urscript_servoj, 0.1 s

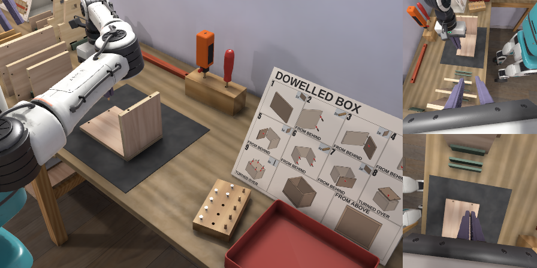R joints 93 -3 -98 54 98 -85 -27, 535 35 93, -1 0 -100, 99 -12 -1, 4. L joints 86 63 -57 96 111 -101 -42, 451 271 280, 6 -43 -90, -99 -13 0, 34. Torso joints 404. Base. Camera -192 -743 812, 65 40 -65, 54 -84 1
servoj([1.6175, -0.0510, -1.7157, 0.9490, 1.7082, -1.4836, -0.4644]) # right
rq_move(246) # right
servoj([1.4944, 1.0928, -0.9871, 1.6803, 1.9348, -1.7692, -0.7371]) # left
rq_move(188) # left
set_torso([0.404])
set_base([0.000, 0.000, 0.0000])

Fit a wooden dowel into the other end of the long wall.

servoj([1.5638, -0.1348, -1.7278, 0.8261, 1.6748, -1.4492, -0.5039]) # right
rq_move(255) # right
servoj([1.4938, 1.0931, -0.9867, 1.6806, 1.9360, -1.7685, -0.7370]) # left
